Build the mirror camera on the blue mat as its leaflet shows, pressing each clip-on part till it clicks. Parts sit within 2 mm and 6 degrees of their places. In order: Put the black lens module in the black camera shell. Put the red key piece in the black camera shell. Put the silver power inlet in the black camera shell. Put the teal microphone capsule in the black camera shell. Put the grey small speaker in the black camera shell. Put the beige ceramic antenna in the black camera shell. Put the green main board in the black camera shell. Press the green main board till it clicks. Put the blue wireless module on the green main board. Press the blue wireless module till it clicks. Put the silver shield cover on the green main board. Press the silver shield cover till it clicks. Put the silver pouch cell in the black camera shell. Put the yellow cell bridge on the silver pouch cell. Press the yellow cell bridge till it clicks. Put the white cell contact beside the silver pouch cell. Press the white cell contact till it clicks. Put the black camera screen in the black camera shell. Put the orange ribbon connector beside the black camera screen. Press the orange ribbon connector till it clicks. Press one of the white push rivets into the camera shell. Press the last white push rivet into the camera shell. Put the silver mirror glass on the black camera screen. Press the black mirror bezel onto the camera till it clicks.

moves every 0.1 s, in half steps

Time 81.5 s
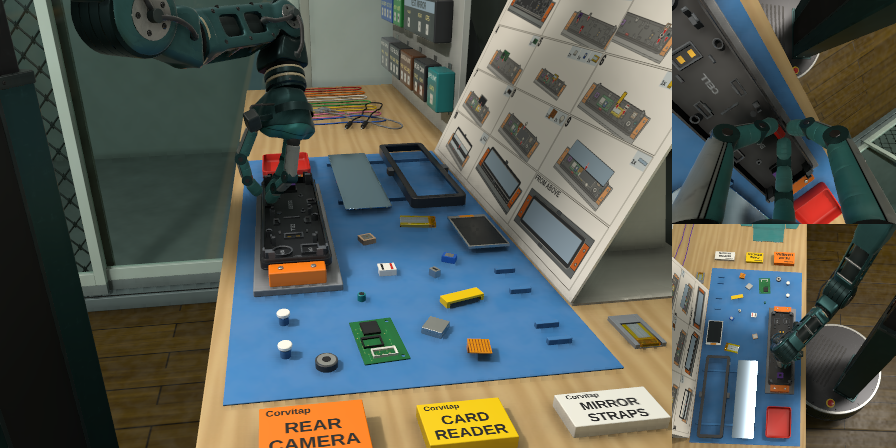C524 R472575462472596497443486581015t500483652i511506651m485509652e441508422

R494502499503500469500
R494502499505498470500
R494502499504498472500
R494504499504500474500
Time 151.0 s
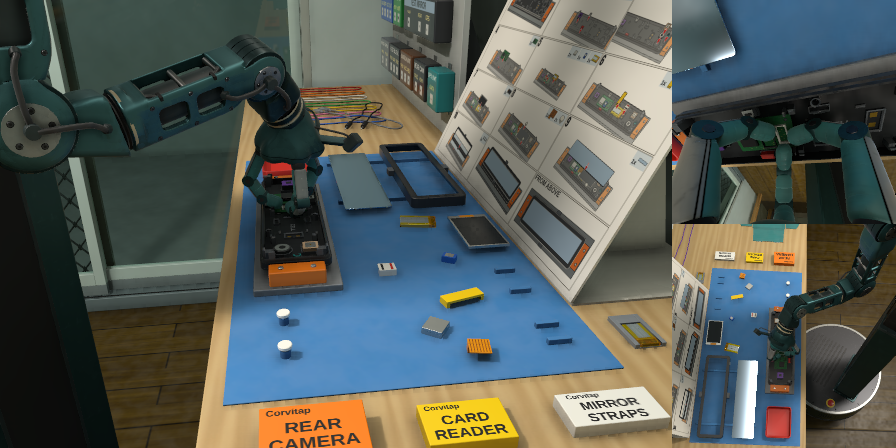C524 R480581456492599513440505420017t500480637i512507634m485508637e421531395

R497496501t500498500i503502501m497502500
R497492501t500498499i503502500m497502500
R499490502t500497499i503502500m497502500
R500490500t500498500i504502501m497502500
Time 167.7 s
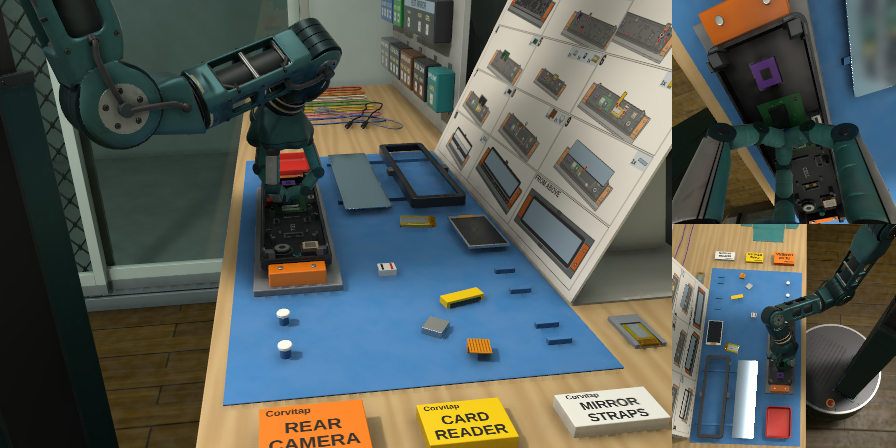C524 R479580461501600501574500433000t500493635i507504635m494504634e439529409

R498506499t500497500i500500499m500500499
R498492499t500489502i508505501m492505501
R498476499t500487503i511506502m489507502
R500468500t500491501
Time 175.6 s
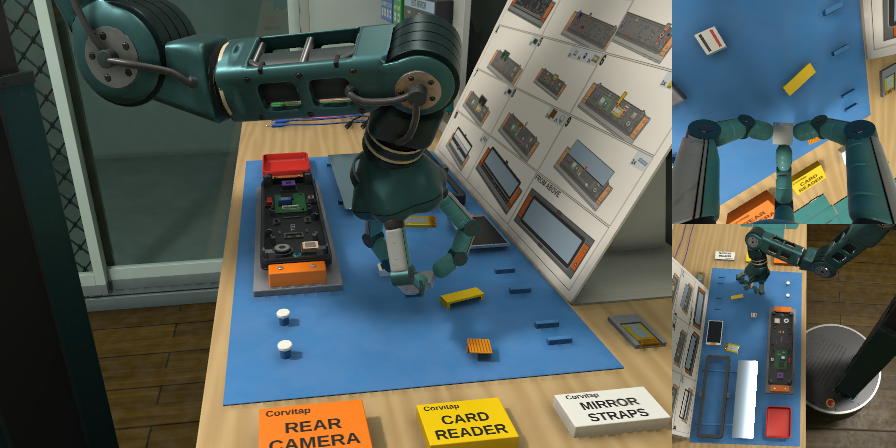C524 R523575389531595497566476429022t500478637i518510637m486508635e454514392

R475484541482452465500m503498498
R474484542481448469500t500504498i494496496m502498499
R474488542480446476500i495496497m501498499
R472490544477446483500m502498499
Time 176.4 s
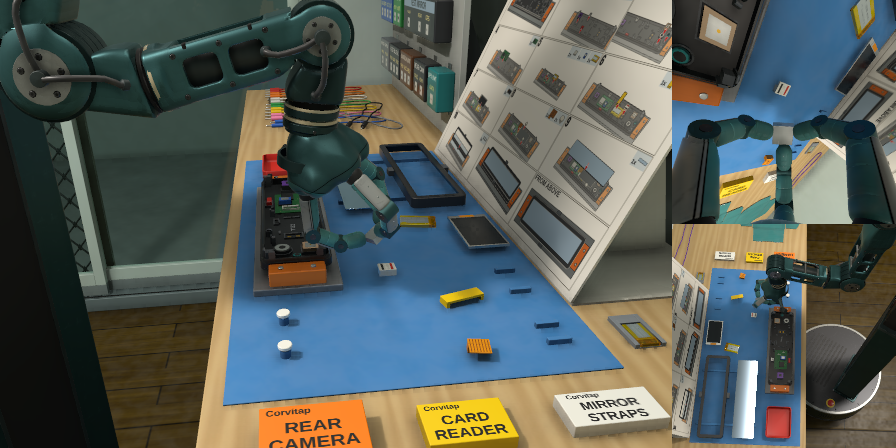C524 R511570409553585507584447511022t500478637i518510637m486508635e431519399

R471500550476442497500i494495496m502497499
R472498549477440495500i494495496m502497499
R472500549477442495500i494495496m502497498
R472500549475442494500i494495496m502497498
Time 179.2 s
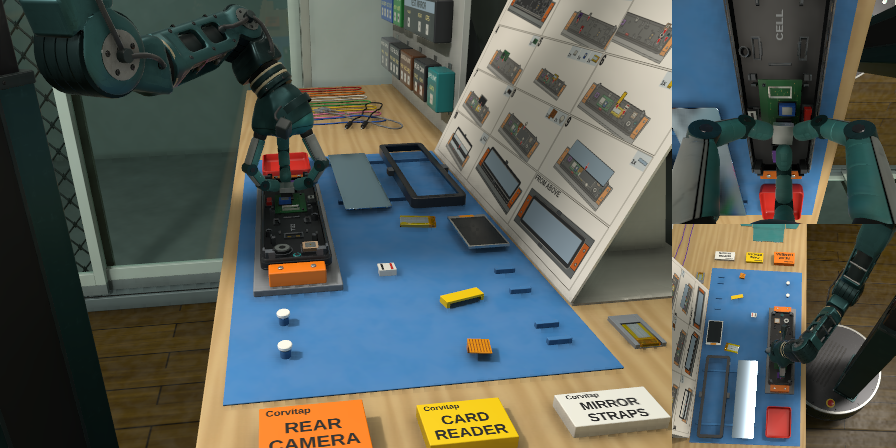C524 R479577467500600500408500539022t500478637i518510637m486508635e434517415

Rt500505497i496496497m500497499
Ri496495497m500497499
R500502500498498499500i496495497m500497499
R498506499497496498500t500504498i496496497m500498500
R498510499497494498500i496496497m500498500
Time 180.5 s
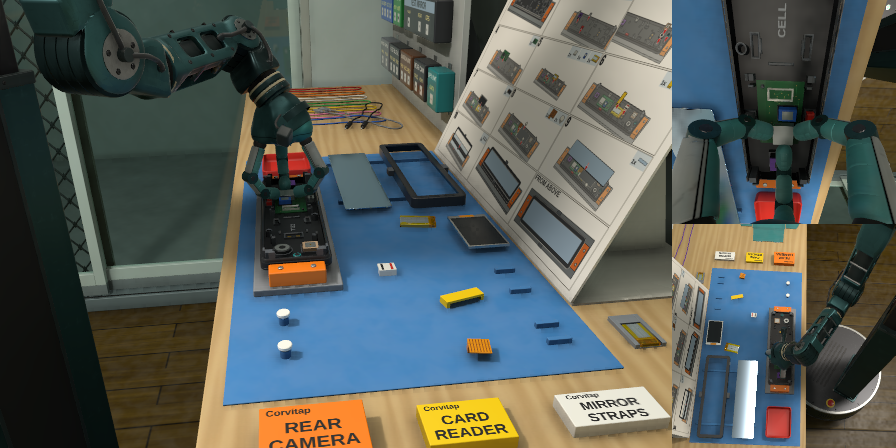C524 R479580468501600499407502537022t500478637i518510637m486508635e433517415

Rt500505498i495494497m501497499
Ri495494497m501497499
R500500500499498502500t500503498i497497498m501498499
Rt500501500i499499500m500499500
R500502500500500500500t500499500i501500500m499500500
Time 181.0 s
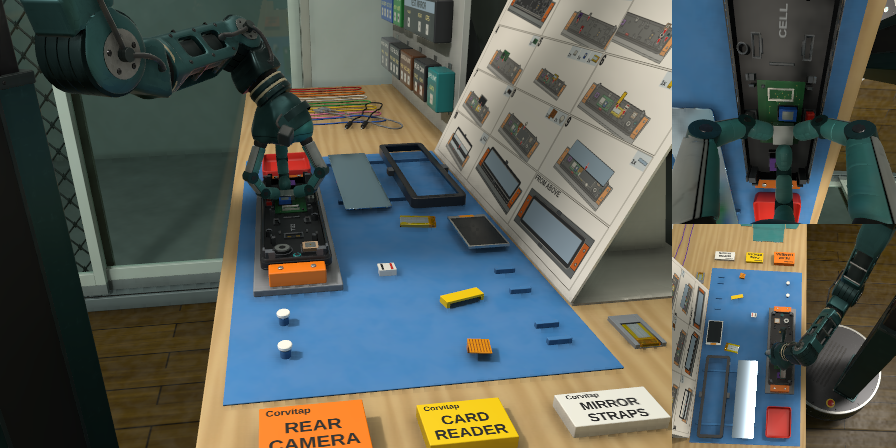C524 R479580467501600498407501536022t500478637i518510637m486508635e434517415

Rt500498500i502501500m498501500
Rt500497500i503501500m497502500
R500500500t500497500i503502500
Rt500497500i504502500m495503501
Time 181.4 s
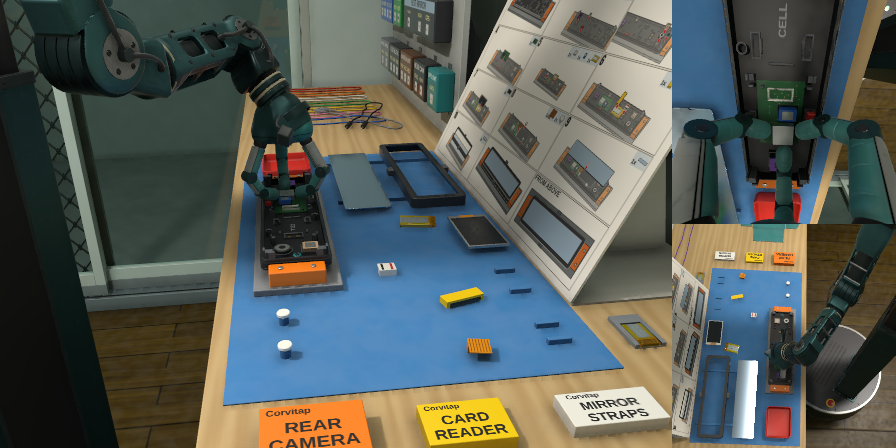C524 R479580468501600498407501536028t500475637i520512637m484509635e434517415

Ri504502500m495503501
hold
Ri503502501
Ri502501500m497502501
hold
R500498500m498501501
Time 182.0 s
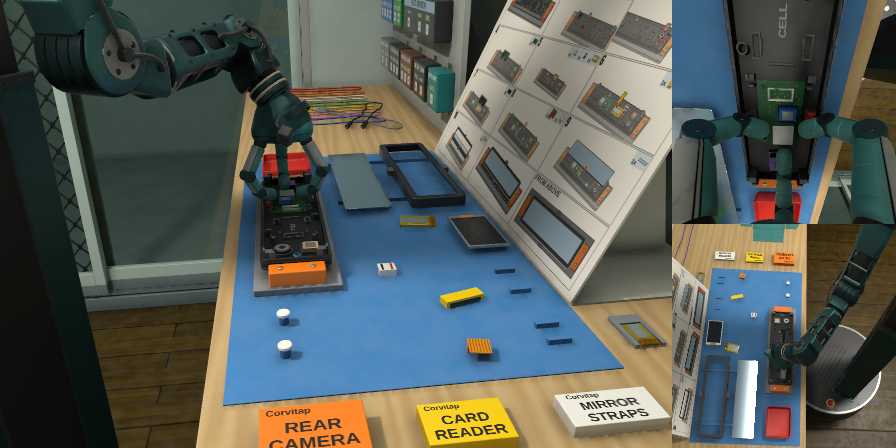C524 R479580467501600498407501536034t500473637i523513636m481511635e434517415

R500494500
R499492502i499500501m500500501
R499490502t500501499i499499500m499501500
R500492500t500501500i498499500m499501501
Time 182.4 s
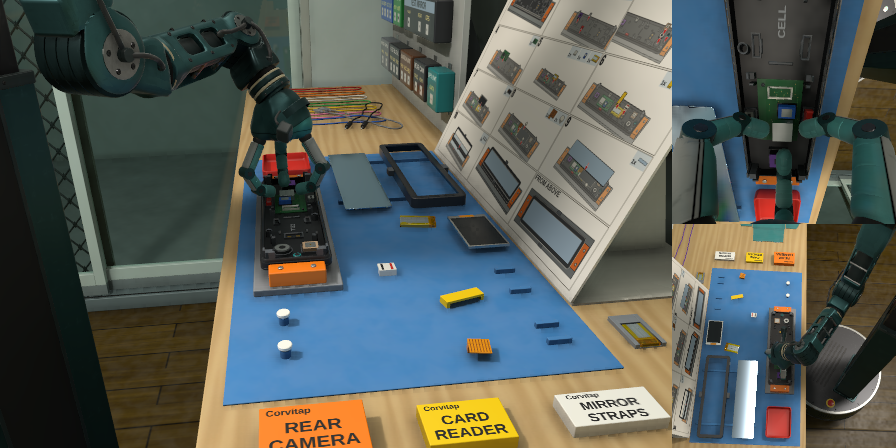C524 R479579468501600498407501536035t500473637i523514637m479512636e433517415

Rt500501500
Rt500501500
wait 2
R500498500500502500500t500504500i496498500m504498500
R500498500500506500500t500505500i495497500
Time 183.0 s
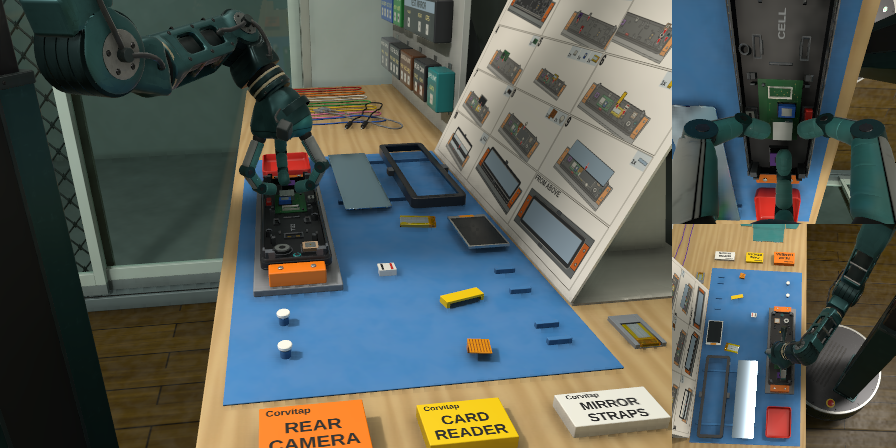C524 R479578467501600498407501537033t500475636i521512637m479512637e433517415

R503500499500512500500m504497500
R503500499500518500500t500504500i495497500m504497500
R501500498502522501500t500503500i495497500m504497500
R502500497502526501500t500503500i495497500m504497500
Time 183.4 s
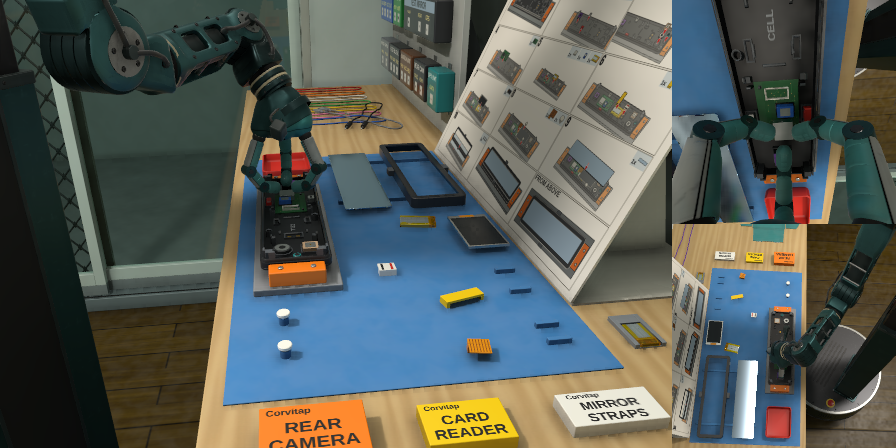C524 R479578467500600499412501548020t500481637i515509637m484509637e434517417

R502498497500526500500t500504500i495497500m504497500
R501498498500522500500t500504500i495497500m504497500
R501500498502518501500t500504500i495497500m505497500
R501502498502514501500t500505500i495497500m505497500
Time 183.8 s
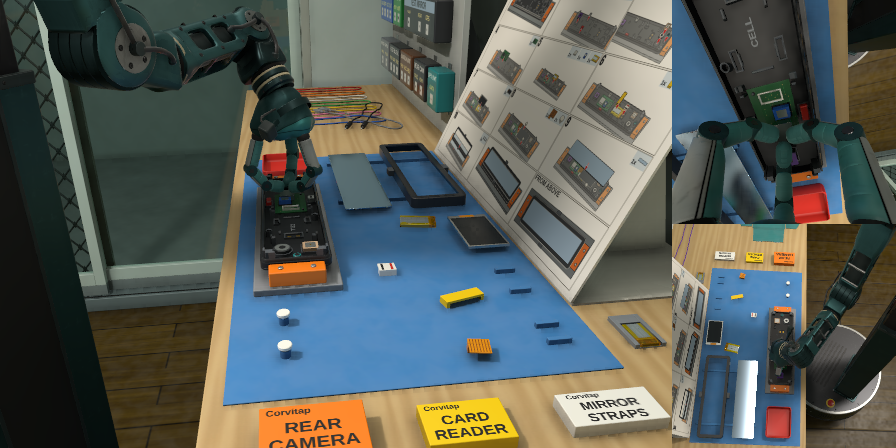C524 R479578467500600499421501561010t500485637i510506637m489507637e436516419

R501502498500508500500t500505500i495497500m505497500
R500504500500504500500t500505500i496497500m505497500
R500506500t500505500i497498499
R500506500t500505500
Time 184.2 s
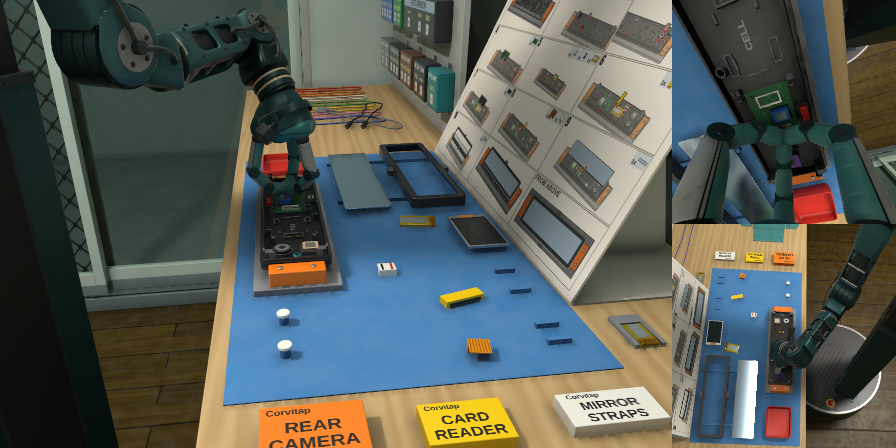C524 R479579467500600500425500566000t500491637i507504639m493504638e436516420

R500508500t500502499i496497497m504498497
R500512500t500502498i494497496m506497496
R500518500
R500522500t500502498
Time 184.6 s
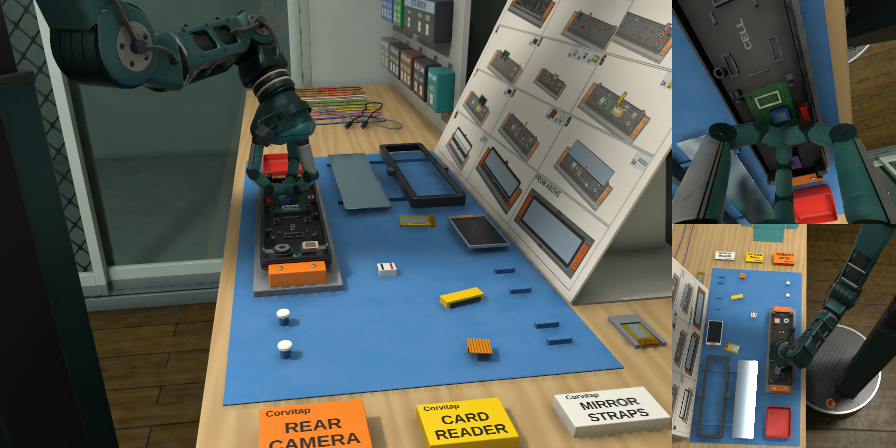C524 R479579467500600500425500566000t500492637i507504637m493504637e436516420

R500524500
R498526499
R498526499t500504498i492495496m508495496
Rt500506497i489494494m511494494
R499526497
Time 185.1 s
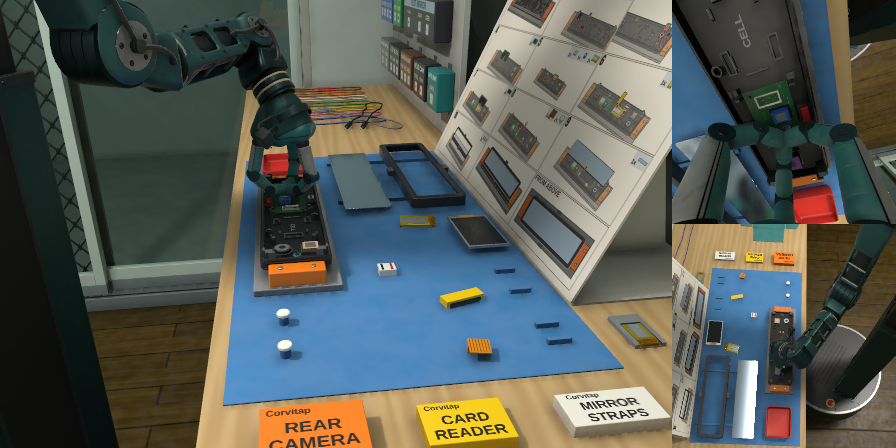C524 R480580467501600501425500566000t500493635i506504635m494504635e437516420

Rt500506497m511494494
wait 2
R498518496t500504498i491495495m509495495
R498508496t500497500i499499498m501500498
R498492496t500489501i508505500m492505500
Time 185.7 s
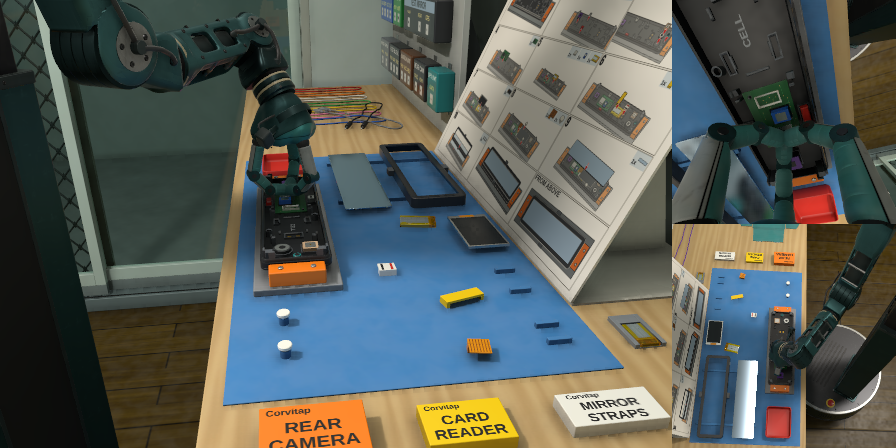C524 R480580467500600501425500566000t500493635i506503635m494504636e436516420

R498476496t500487502i512507501m489506501
R498468499
R498472499
R500482500t500499500
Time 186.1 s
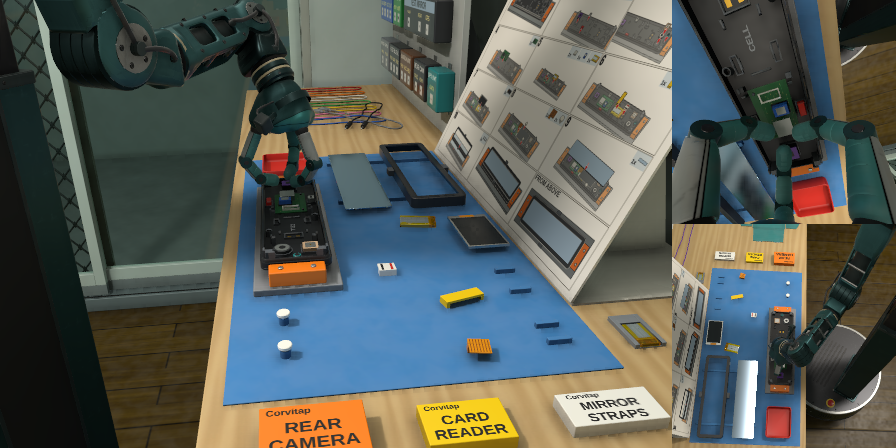C524 R479574467500600500425500566023t500480637i517510636m484509637e436516419

R502490501
R502496501
hold
hold
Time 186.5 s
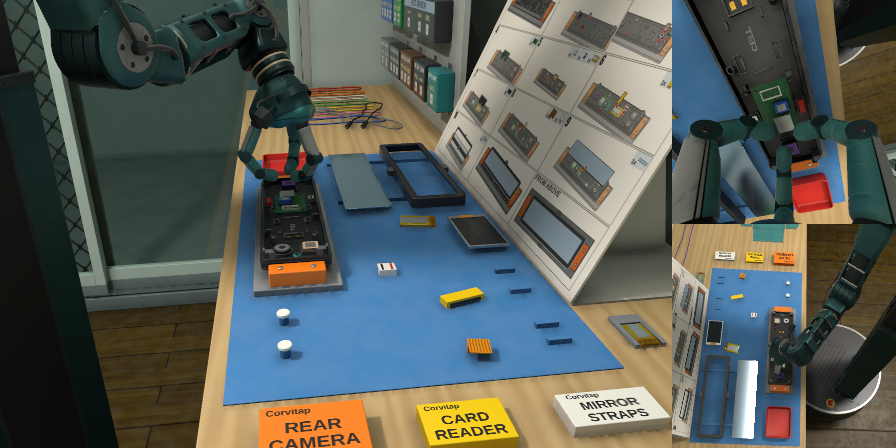C524 R479573467500600500425500566024t500479637i518510636m483510637e436516419

hold
R500490500t500495500i504502500m495503500
R507482500499496502500t500489500i509505500m490506500
R525484497499486506500t500486504i513508506m486508506
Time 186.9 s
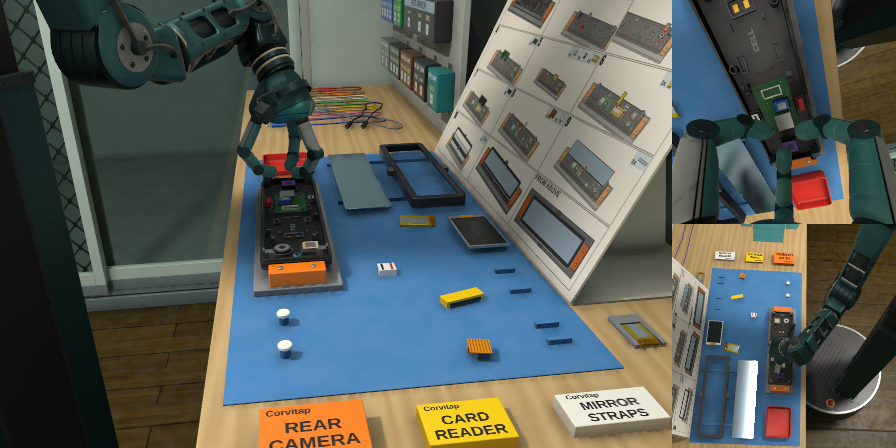C524 R480571467499600500424500565033t500474637i521512636m479512637e436516420

R546488494500474512500t500486511i515508513m485509513
R569492491501464517500t500488513i511506512m489506512
R585498489503454521500i507504508m493504508
R593502490504448524500
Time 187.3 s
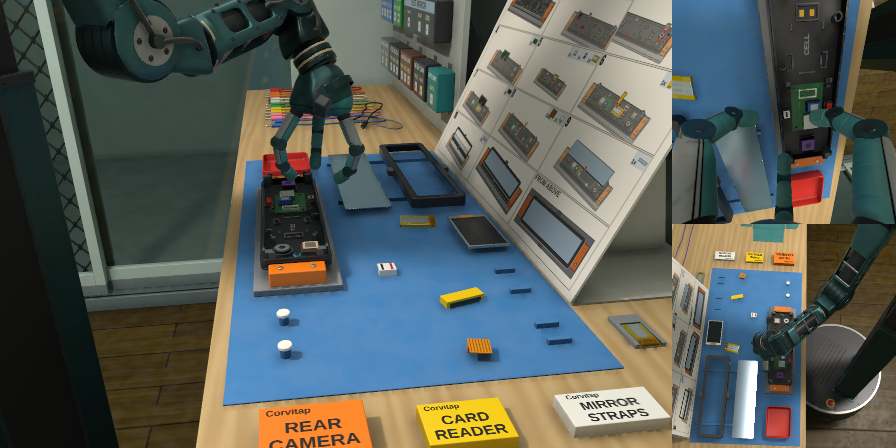C524 R493569465487599499410489542068t500458650i537521650m463521650e444514422

R596506489506448525500
R592506489510452522500
R582504490511456521500t500499500
R569504491510462518500
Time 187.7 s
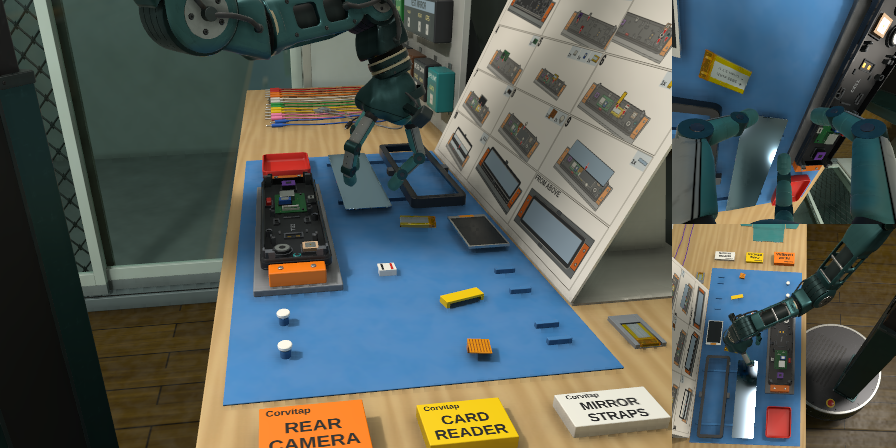C524 R513570463469595496405469506070t500457651i538522651m462522651e461507426

R556508493510470514500
R536518494507482507500
R515528498503492502500
R503524499
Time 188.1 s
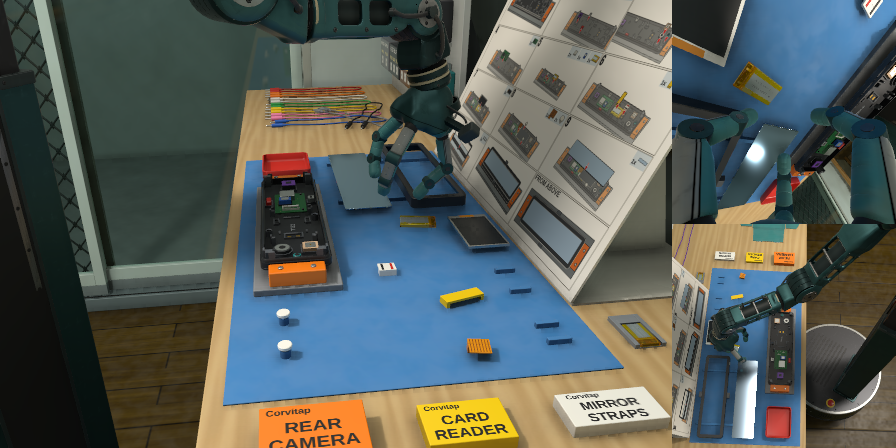C524 R521574461462593495408462490071t500457651i538522651m462522651e472500428

R500516500
R500508500
hold
hold
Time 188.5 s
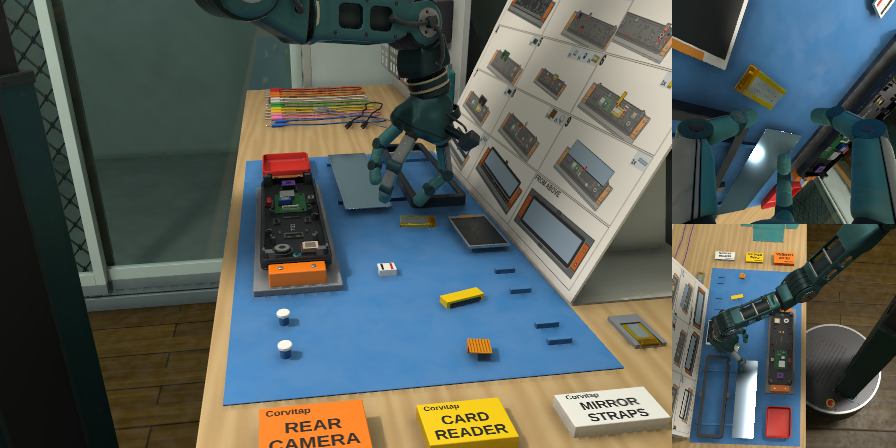C524 R521576461463593495408463490071t500457651i538522651m462522651e472499428

hold
R500502500
R500504500
R500508500
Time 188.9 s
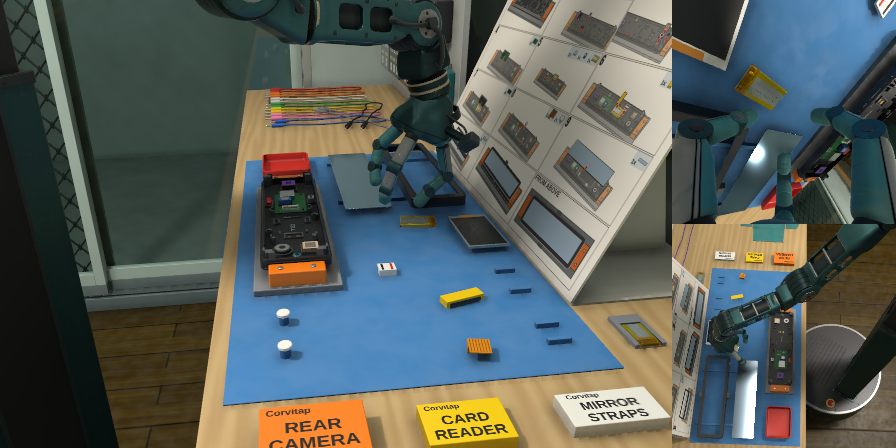C524 R521577461463593495408463490071t500457651i538522651m462522651e472499428

R498512499
R500514500502498501500
R499516497
R500510493
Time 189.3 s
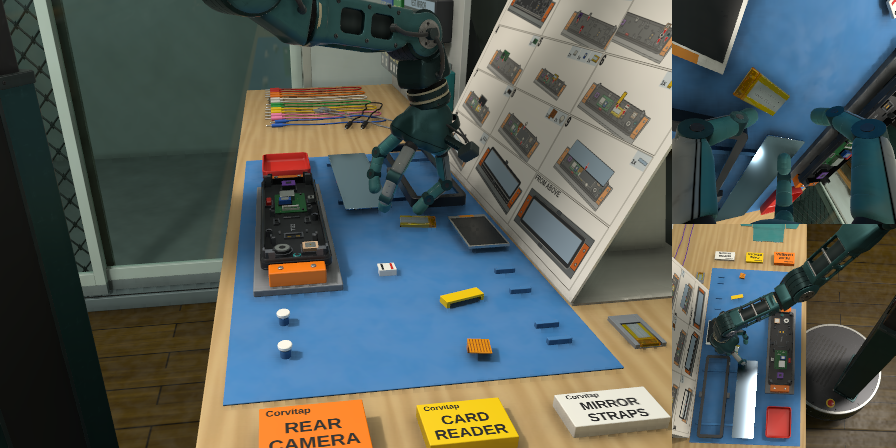C524 R521580461462593496408462489071t500457651i538522651m462522651e474498429

R499504487
R500502486
R500500486
R499500487
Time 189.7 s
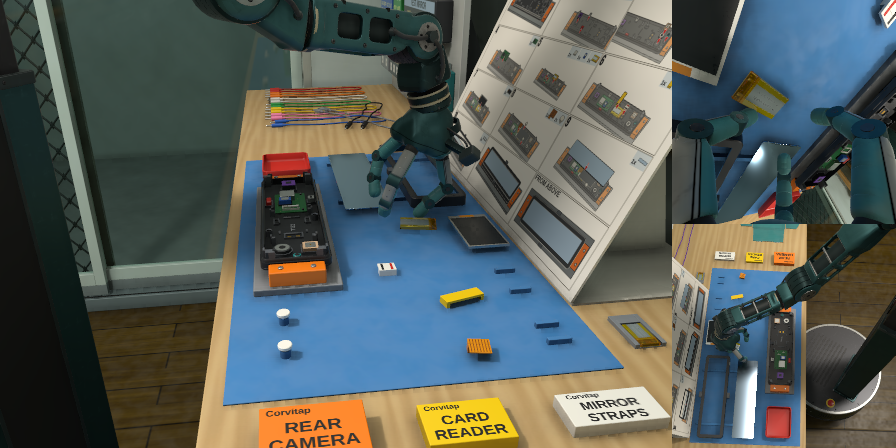C524 R521580458463593496408462489070t500457651i538522651m462522651e472500427

R498500492
R499500494
hold
hold
hold
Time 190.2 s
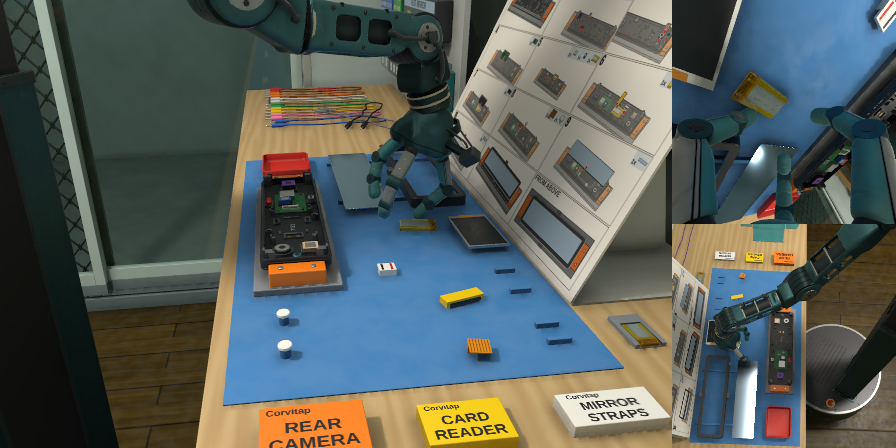C524 R521580457463593496408462489070t500457651i538522651m462522651e472501426

R501498503
R500494507
R500486507
R501476506
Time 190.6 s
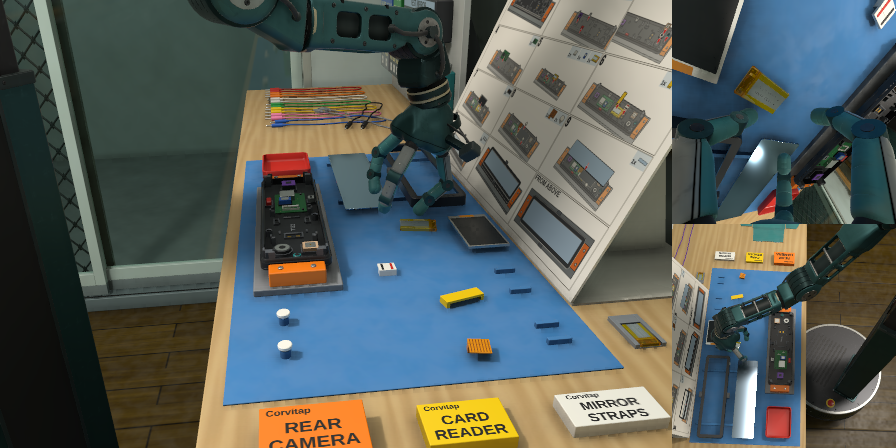C524 R521578458463593496408462489070t500457651i538522651m462522651e472500426

R501470503
R499468502
R498480499
hold
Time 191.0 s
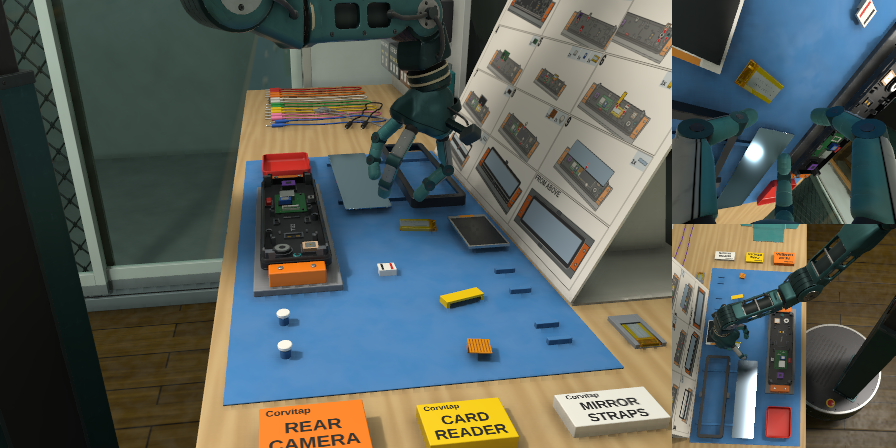C524 R521573458463593496408463489070t500457651i538522651m462522651e470502425

hold
hold
R502490501498504499500t500505494i495497493m505497493
R500484500497512498500t500509489i490494486m510494486
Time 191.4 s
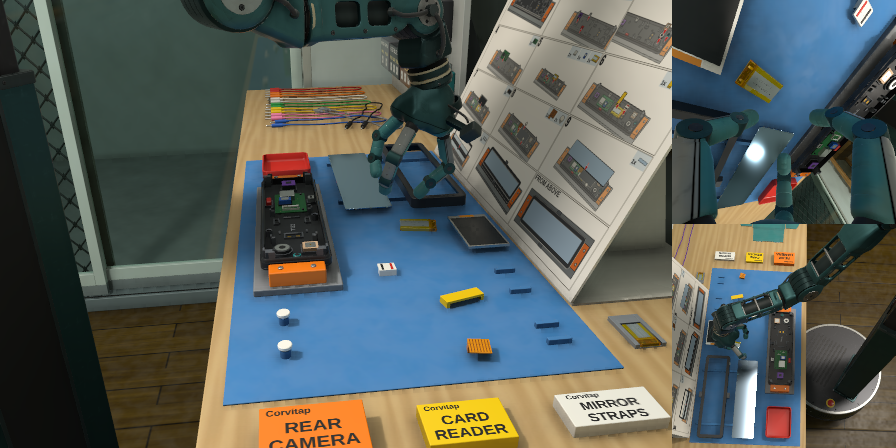C524 R521572459463593496408463491063t500460648i534520647m466520647e470502425

R501490498492522497500t500510489i494497493m506497493
R501498498488530497500t500505498i497498500m503498500
R501502498485542493500t500497503i500500498m500500498
R501502498482552491500t500498499i498499494m502499494
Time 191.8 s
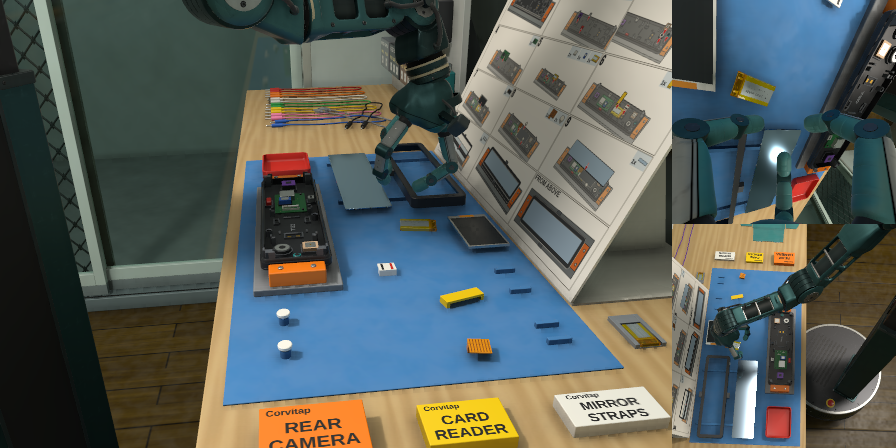C524 R521571458465594497407466515051t500466643i529517642m471517643e470501427

R501502498484556488500t500501494
R502502497488558485500t500503497i499499500m501499500
R500504496492560483500t500505498i495497499m505497499
R500502496493560481500t500501498i500500499m500500499
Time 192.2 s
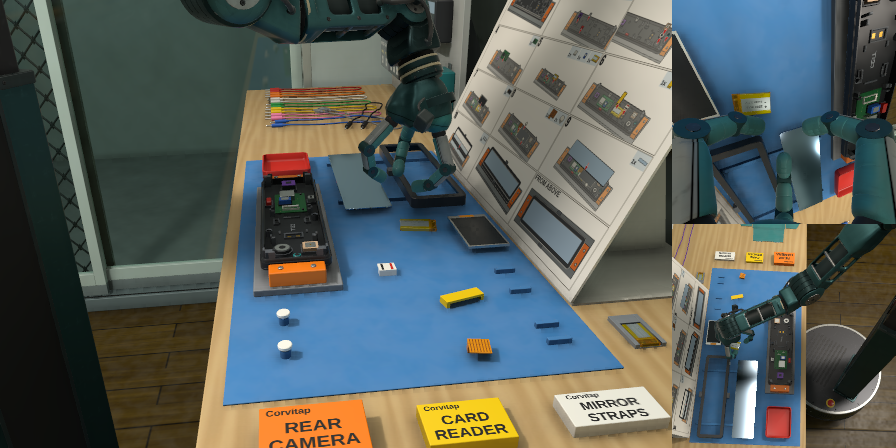C524 R522572457477597502423480561044t500469638i526515637m474515638e469501429

R500502496493560484500t500500501i498499498m502499498
R501502498497562486500t500498499i503502500m497501500
R501502498497562489500t500499499m498501500
R501504498498562492500
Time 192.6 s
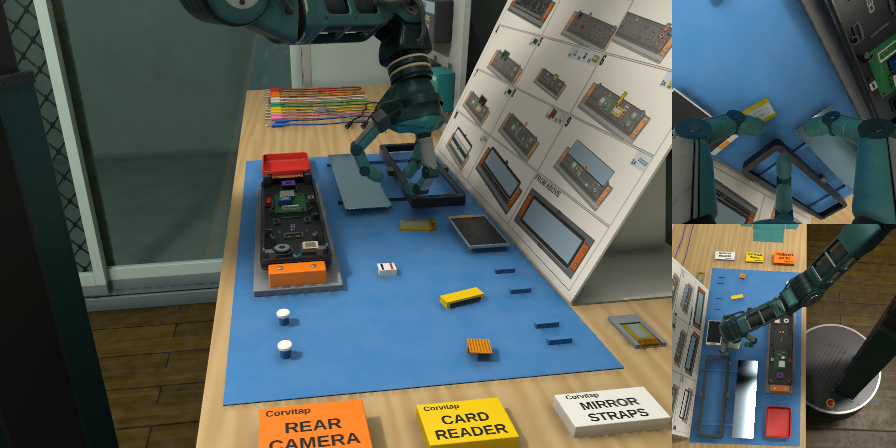C524 R522573457489599508458489590047t500468637i528516637m473516637e469501430

R502504497500562493500
R502502497501564494500
R502502497501564494500
R502502497502562497500
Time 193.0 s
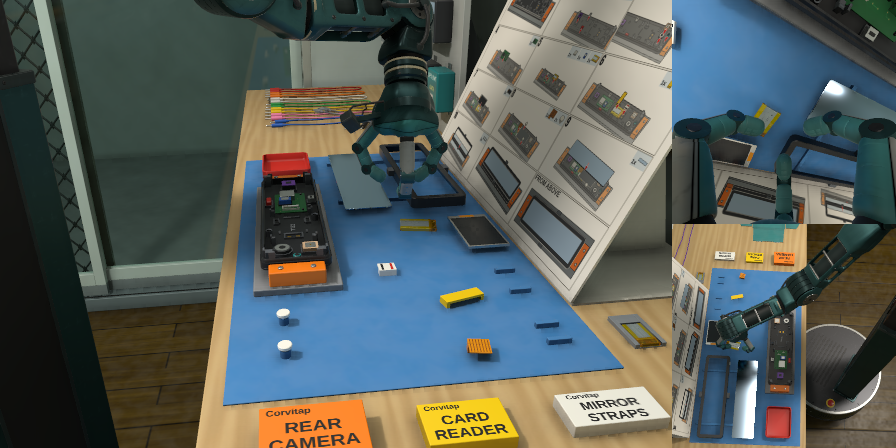C524 R523573456499599511505489599048t500467637i528516637m472516637e471498431

R502502497503564499500
R504502498504564500500
R502504497503562502500
R502502497503562502500
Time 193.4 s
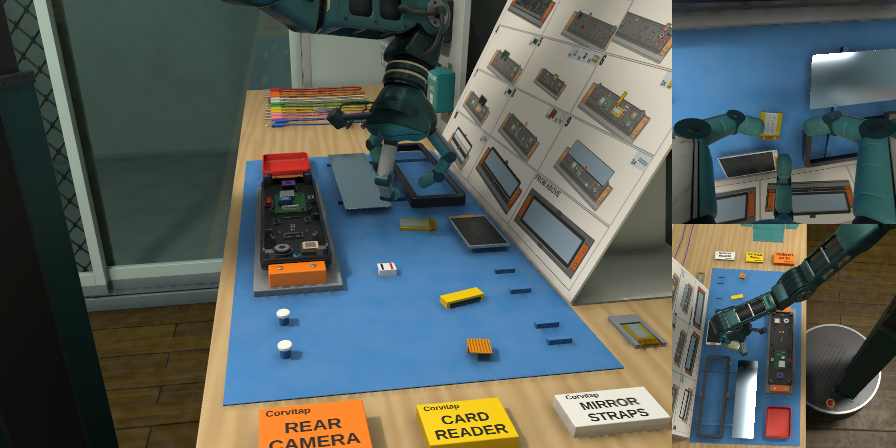C524 R524574456505599513550486585048t500467637i528516637m472516637e476495430

R502502497504562505500
R502502497504564505500
R504502498505564503500
R502504497505562503500
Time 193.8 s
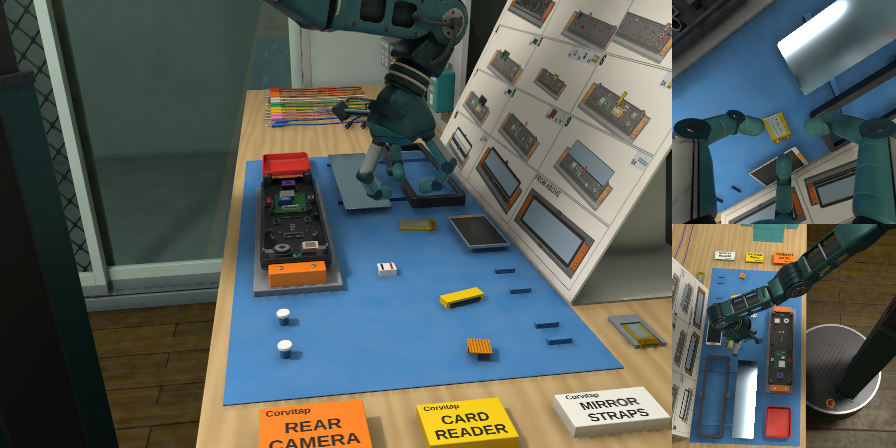C524 R524575455508599513585486551048t500467637i528516637m472516637e479494428

R502502497507562504500
R504502498507562504500
R502504497507562504500
R503504495507564507500
